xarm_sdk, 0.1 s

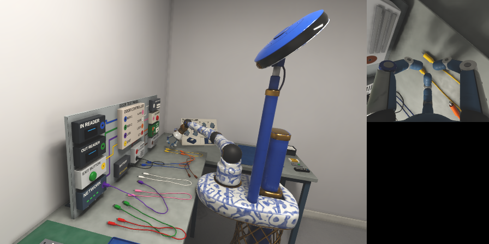R 551 -498 49, 53 8 -84, -84 -9 -54, 23, tips 0 -20 133, 17 10 133, -17 9 133. Base. Camera 137 1055 663, 19 -95 -24, -97 -22 8
arm.set_servo_cartesian([551.3, -497.9, 48.9, -147.5, 1.0, -83.0])
arm.set_gripper_position(139)
arm.move_thumb(0.0, -19.7, 133.1)
arm.move_index(17.1, 9.6, 132.8)
arm.move_middle(-17.0, 9.4, 133.0)
base.move(0.0, 0.0, 0.0)

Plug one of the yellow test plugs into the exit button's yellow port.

arm.set_servo_cartesian([553.4, -497.6, 47.5, -147.6, 0.6, -83.4])
arm.set_gripper_position(137)
arm.move_thumb(0.0, -20.3, 133.1)
arm.move_index(17.3, 9.9, 132.5)
arm.move_middle(-17.0, 9.7, 132.4)
